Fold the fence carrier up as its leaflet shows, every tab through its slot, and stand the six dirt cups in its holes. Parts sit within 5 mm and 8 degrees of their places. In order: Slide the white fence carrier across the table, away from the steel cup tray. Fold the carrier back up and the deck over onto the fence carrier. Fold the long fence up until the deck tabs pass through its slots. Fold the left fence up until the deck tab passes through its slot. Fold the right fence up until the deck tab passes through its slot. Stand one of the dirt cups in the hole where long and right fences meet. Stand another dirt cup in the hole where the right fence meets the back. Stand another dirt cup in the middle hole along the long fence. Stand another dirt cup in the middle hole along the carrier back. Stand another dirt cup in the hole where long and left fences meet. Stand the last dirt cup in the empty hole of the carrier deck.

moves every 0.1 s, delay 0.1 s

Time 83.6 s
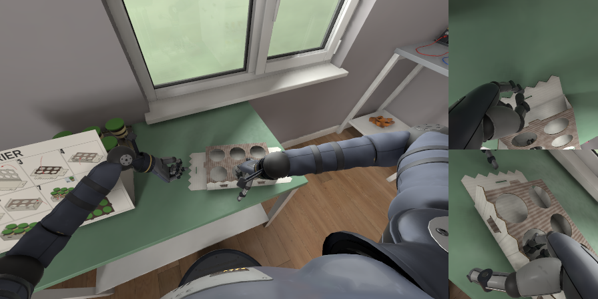C553 R524652320506598482451519585074t578509609i521594624m506601625r487590620l461626581e611575304 L468640337592519534518402506000t533422595i529390621m506460564r490462559l478463555e393611250 E486553

L504506502
Rl503492509 L508503502
L511502502
Rl503493509 L511502502i500499500
Rl503493508 L511502502
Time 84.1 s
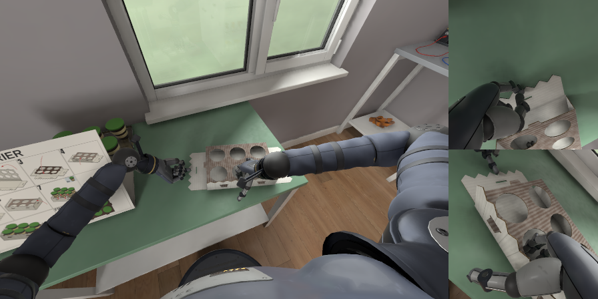C553 R524652320506598482451519585074t578509609i521594624m506601625r487590620l461626581e611575304 L470642338592519535518402506000t533422595i529391621m506460564r490462559l478463555e395613251 E486553

R504513496491500499500l504494508 L510501503
Rl505492509 L508499503
Rl505493509 L507498502500501497500
Rl505492510 L505497502500501496500
L503497502500501495500
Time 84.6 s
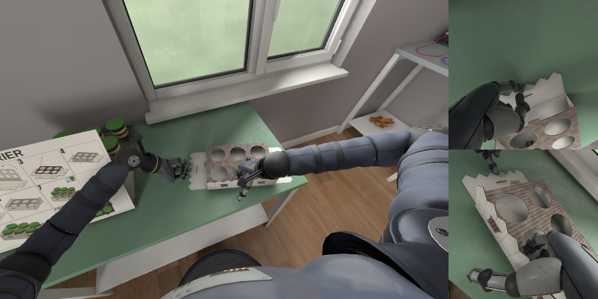C553 R524652320505598481451519585074t578509609i521594624m506601625r487590620l461626581e611575304 L472641338591521535520402507000t533422595i530387620m506460564r490462559l478463555e396613252 E486553

Rl504491510 L502497502501501495500i498505502
L503497502501501495500
L503497502i498507503
Rl503491510 L503497502500500496500
L503496502500500496500i498508504
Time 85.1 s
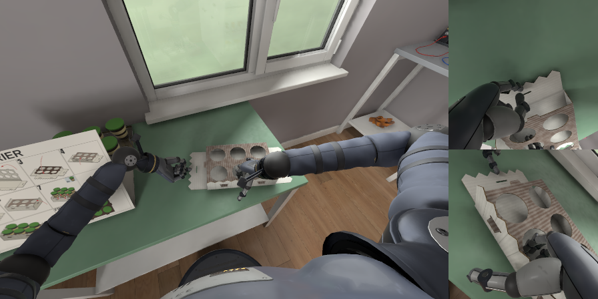C553 R525652320505598482451519585074t578509609i521594624m506601625r487590620l461626581e611575304 L471639337593516534515401506000t533422595i530385619m506460564r490462559l478463555e395613251 E486553

L503495502501501495500i498509504
Rl503492509 L503495502501501495500i497510504
L503496502501501494500
Rl504493509 L505494502500501494500i498510504
Rl504494508 L507492503i498511504
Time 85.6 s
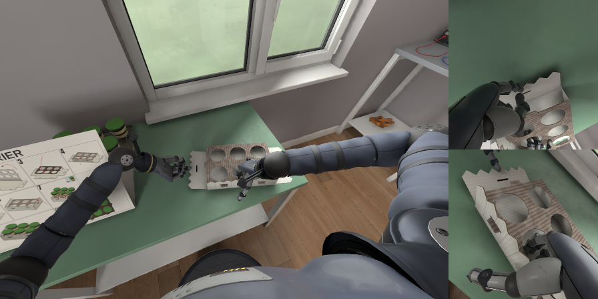C553 R525652320506598482451519585074t578509609i521594624m506601625r487590620l460626581e611575304 L470637337593511535510401506000t533422595i529386620m506460564r490462559l478463555e395613250 E486553

L511490503500500498500i497511504
Rl505492509 L515490503500500502500i497511504
Rl505491510 L520490503499501509500i498508502
L526491504498501516500i498507501
Rl504491510 L530492504498501521500
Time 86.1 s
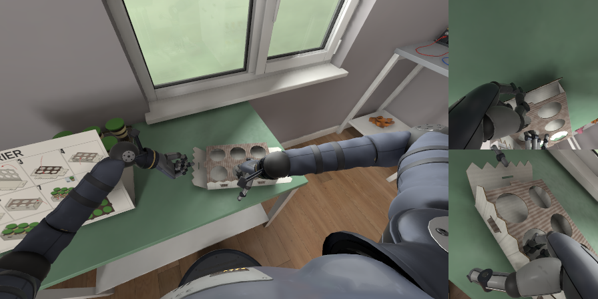C553 R525652320505598481451519585075t578509609i521594624m506601625r487590620l461626581e611575304 L475632338592516535515401506000t533422595i528397624m506460564r490462559l478463555e396611254 E486553

L531494504498501523500i499501500
Rl503492509 L529496504497500524500i499498500
Rl503493509 L527499504497500523500i499496500e530484542
Rl503493508 L525501504498500521500i500495499e531484537
Rl503494508 L524503504498500520500i500495499e533486532
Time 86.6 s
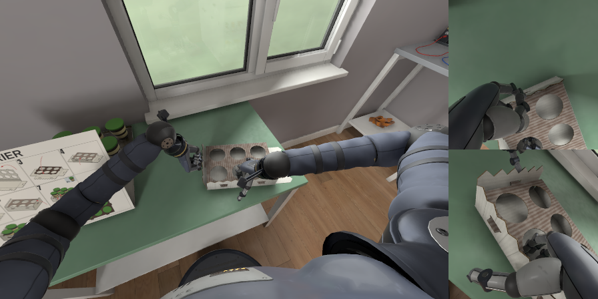C553 R524652320505598482451519585074t578509609i521594624m506601625r487590620l461626581e611575304 L488630339578553533554416509000t533422595i527401625m506460564r490462559l478463555e408605275 E486553

Rl503493509 L522505504498499518500i500494498e534488528
L520507504498500516500i500494498
Rl503491510 L518508503498500514500i500494498
L516509503498500511500i500495498
Rl504491510 L513509503498500508500i499498499
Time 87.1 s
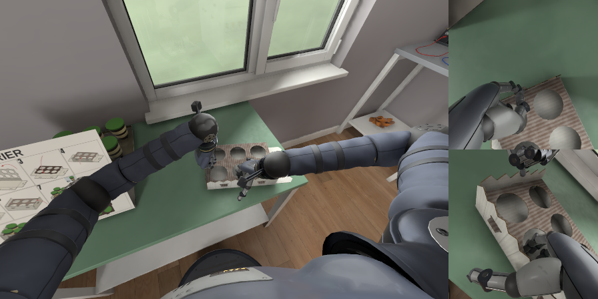C553 R524652320505598481451519585075t578509609i521594624m506602625r487591620l460626581e611575304 L497632340556577532578439511000t533422595i529389621m506460564r490462559l478463555e425598289 E486553

Rl504491510 L510508503499500505500i498501500
L507507502499501502500i498502501
Li497506503
Rl504492509 L503505502i497508504
Li496509504
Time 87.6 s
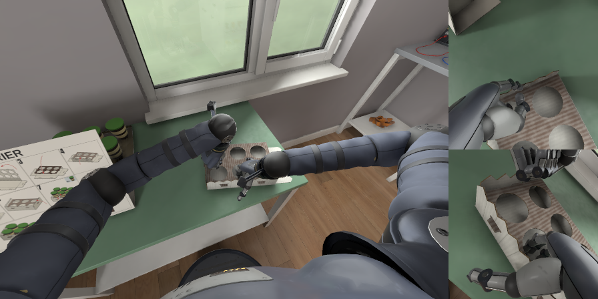C553 R524652320505598482451519585074t578509609i521594624m506601625r487591620l461626581e611575304 L500633340546583532585448511000t533422595i531383618m506460564r490462559l478463555e432596292 E486553

Rl504493508 Li496510504
Rl504494508 L501505502
Rl504495507 L497504502i496512505
Rl503496506 L496500501i496512505
Rl503494508 L497495501i496509504
R502511498l503492510 L499488502i497509503
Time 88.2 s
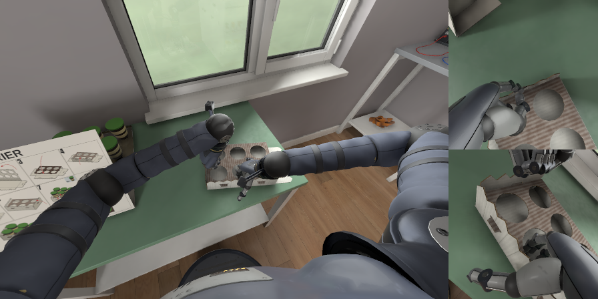C553 R524652320505598481451519585075t578509609i521594624m506602625r487591620l461627580e611575304 L499633340546583531585448511000t533422595i529388621m506460564r490462559l478463555e431596292 E486553

R501507501l503491511 L501479502
R500504503 L501481502i501500500
R500501502l503491510 L500491502i502495498
R500500501497500498500l503491510 Li503494498
R499502501503499498500e496500503
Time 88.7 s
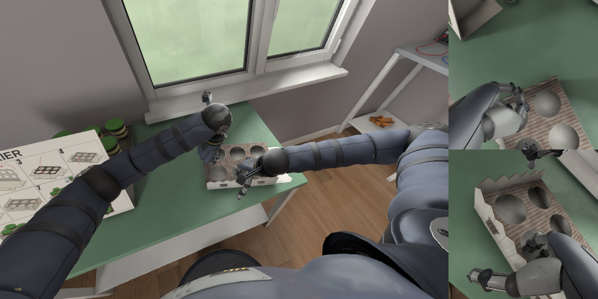C553 R524651320506598479452521585076t578509609i521594624m506604626r488589620l461624584e610574304 L498625339548582531584447511000t533422595i527394623m506460564r490462559l478463555e430593293 E486553

R498500500508499499500l503492508
R497495499510500499500l503495505 Li500499500
R499481500506504498500l501501498
R501459502497510498500t499504500i500500501l498506494
R509453504490517498500t500508499i500499501l496506494e503474506
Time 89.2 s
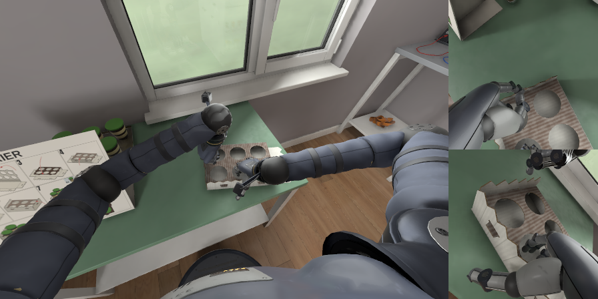C553 R523648321509599493454511588075t578509609i521594624m506604626r487591619l464617592e609576305 L498626339548582531584447511000t533422595i529390621m506460564r490462559l478463555e430593292 E486553

R519465505486524497500t501510498i500499501
R526478506484528498500t502508498i500499501l498501498
R527484507484527499500t501506498
R523488506487523500500
R517491504491517500500t500502499
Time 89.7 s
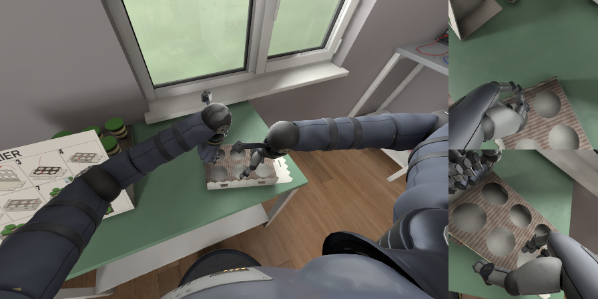C553 R533631322503594467493533594064t579520607i521594625m506604626r487591619l460622586e613565303 L498625339548582531584447511000t533422595i529390622m506460564r490462559l478463555e430593292 E486553

R510494502494511500500
R504497502
R501500501
R500501500500500500500
hold
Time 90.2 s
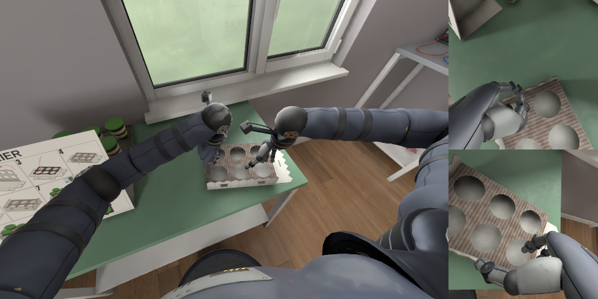C553 R538628323495591458510542590062t579522606i521594625m506604626r487591619l460622585e616563301 L498625339548582531584447511000t533422595i529390622m506460564r490462559l478463555e430593292 E486553

hold
R500500499
R500500498 L499499499
L499499498
Le498497501
hold
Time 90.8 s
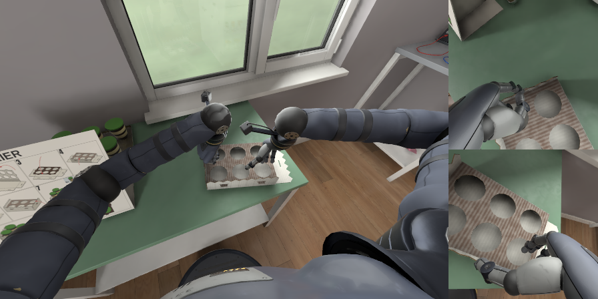C553 R538628323495591458510542590062t579522606i521594625m506604626r487591619l460622585e616563301 L498625339548582531584447511000t533422595i529390622m506460564r490462559l478463555e430593292 E486553

hold
Rt501500500
Rt504509497i500507499m500503500r500501500
Rt507533489i502518495m500515498r500508500
Rt498560477i504539482m499527493r499524497
Rt474571471i505538478m498537484r497539489
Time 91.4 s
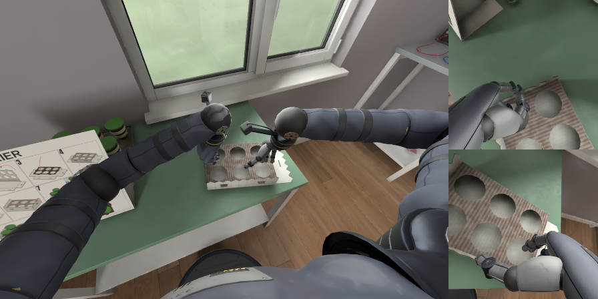C553 R538628323495591458510542590058t584532603i522601624m506609626r487593620l460622585e616563301 L498625339548582531584447511000t533422595i529390622m506460564r490462559l478463555e429593292 E486553

Rt470551479m498533480r496542480
Rt478525489i502510490r497525485
Ri500504496m500509491r499511491
Rt498500502i500499501m500496503r500502499
Rt496493511i501491509m500453523r501483512l500494506
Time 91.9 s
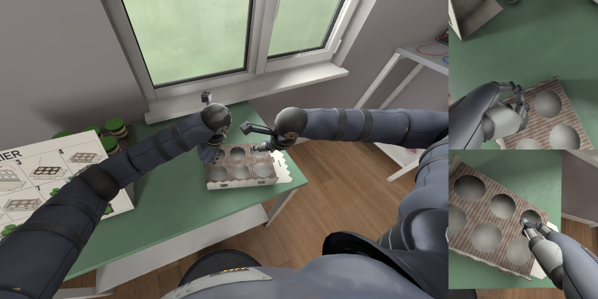C553 R538628323495591458510542590029t560602574i526639601m504651604r483640602l460623585e616563301 L498625339548582531584447511000t533422595i529390622m506460564r490462559l478463555e429593292 E486553

Rt489485517i502478517m501403505r504427517l505462520
Rt480481516i503480514m501399459r507399481l514424504
Rt477484509i501480511m501438439r506419447l516423468
Rt485491503m500483455r504466445l507453454
Rl505488467
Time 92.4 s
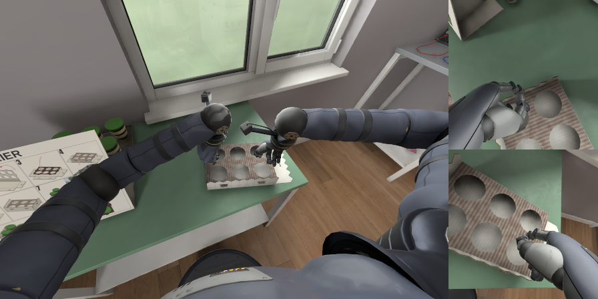C553 R538628323495591458510542590000t540584593i529617618m505540580r489540590l473548591e616563301 L498625339548582531584447511000t533422595i529390622m506460564r490462559l478463555e429593292 E486553

Rt499497502m500500495r500500493l503502488
R500499501499501500500t499497501r500501495l502501495
R505498504494507501500l501501496
R511496509488514502500 L500499500500501500500
R518496515482520504500 L501500497498512503500
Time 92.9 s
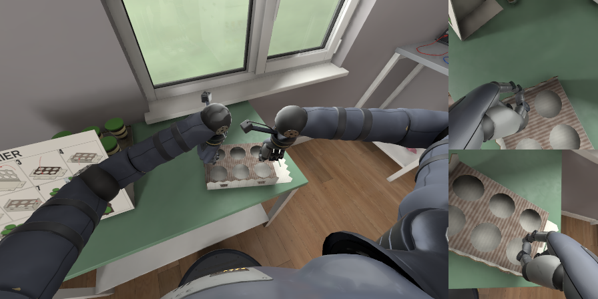C553 R538627323493589455513546588000t533578595i528610621m505540564r490537560l478537556e616563301 L498625339548582531584447511000t533422595i529390622m506460564r490462559l478463555e429593292 E486553

R522497518479523507500 L503501492496526507500
R526499519478525509500 L504503488495536510500e492474510
R528501519479525511500 L503504487496540511500e489461514
R530505519481525513500 L500504487497541512500e491464512
R532510518482525515500 L498506487498541513500e494476507
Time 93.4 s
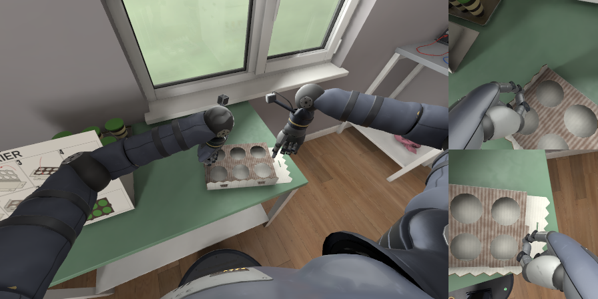C553 R549626332458564436535576554000t533578595i528610621m505540564r490537559l478538554e621563295 L499627333545589503586458472000t533422595i529390622m506460564r490462559l478463555e426583296 E486553

R534514517483526516500 L497509489500541513500
R536516516485526517500 L495515490502539512500
R534517514487523518500 L494525492503535511500
R531517511490521517500 L494533494503530509500
R521519507494515511500 L494528497502518505500
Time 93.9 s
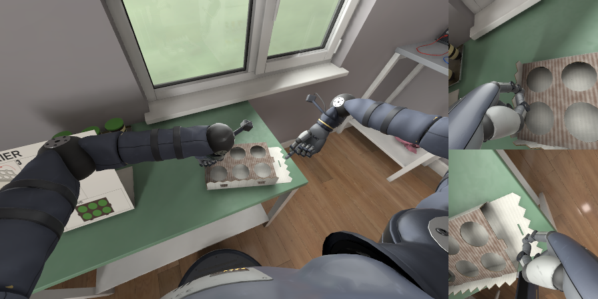C553 R566631341417527451523596514000t533578595i528610621m505540564r490537559l478538554e624566289 L496634327516597481553476419000t533422595i529390622m506460564r490462559l478463555e423575298 E486553

R512520503497508506500 L496519498
R503513501 L498512497
L500509497500500500500
L500510497
hold
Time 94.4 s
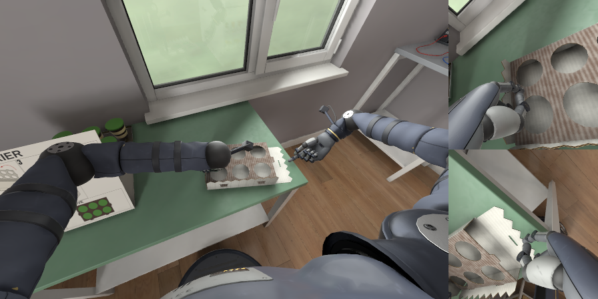C553 R572638344408513463512599505000t533578595i528610621m505540564r490537559l478538554e624570289 L494643326508598483540481410000t533422595i529388621m506460564r490462559l478463555e422578297 E486553

hold
hold
R500501501 Li501503501
L499507500
R500501502 Li501504501
R500501503 Li500505501
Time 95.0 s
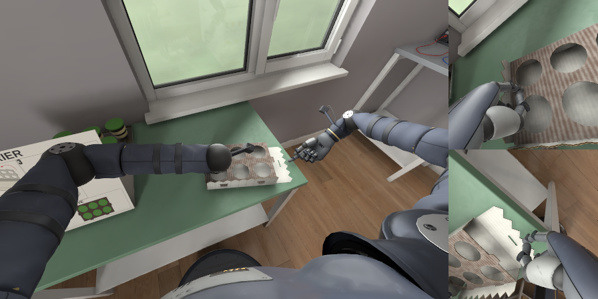C553 R572638344408514463513599505000t533578595i528610621m505540564r490537559l478538554e624570289 L495643326508599485540483410000t533422595i529388620m506460564r490462559l478463555e422579297 E486553

hold
hold
R499500501 Li501505502
R499501501
R499504500
R499508499e499499502
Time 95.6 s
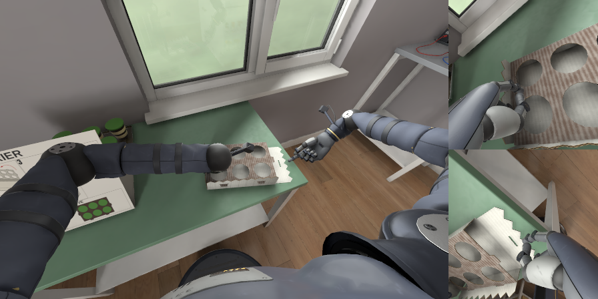C553 R572638344408514463513599505000t533578595i528610621m505540564r490537559l478538554e624570289 L494643326508599485540483410000t533422595i529388620m506460564r490462559l478463555e422579297 E486553

R499509500 Li500506503
R498507501
R494505500
R491502500 Li500507503
R489501500
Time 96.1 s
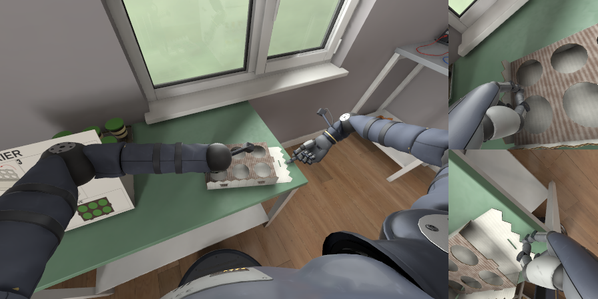C553 R570642343408514463513599505000t533578595i528609622m505540564r490537559l478538554e623570290 L494643326507599485540483410000t533422595i529389621m506460564r490462559l478463555e422579297 E486553

R490500501i501501500
R492499500
R493499500i502501500
R494498500i503500500 Li501508502
R495497500499500503500
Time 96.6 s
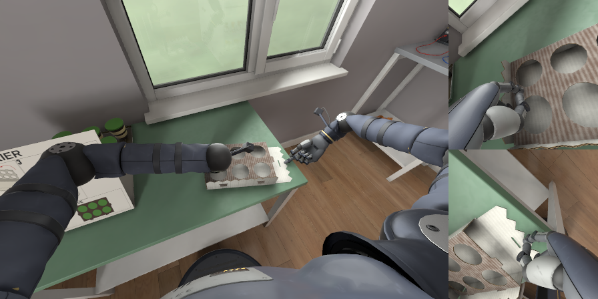C553 R567641344408516463514599506000t533578595i527611621m505540564r490537559l478538554e623570290 L494643326507599485540483410000t533422595i528389621m506460564r490462559l478463555e422579297 E486553

R497496501499500504500 Li501507502
R498496501500499505500i504497501 Li501508503
R498496501500499505500i504496502
R497497501i504495502
R497497501500500504500i503492503 Li501509503
